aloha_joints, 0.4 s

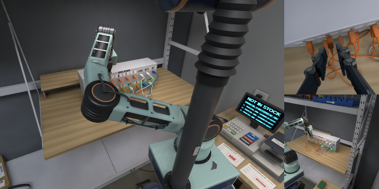R joints -87 71 -110 99 -102 -88 151, 496 281 166, 33 8 -94, 21 -98 0, 23. Torso joints 325. Camera -280 349 583, 78 -29 -56, -33 -94 4
[-1.524, 1.245, -1.914, 1.735, -1.787, -1.543, 2.629, 0.16, 0.325]

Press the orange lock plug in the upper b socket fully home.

[-1.496, 1.269, -1.863, 1.726, -1.747, -1.504, 2.627, 0.16, 0.325]
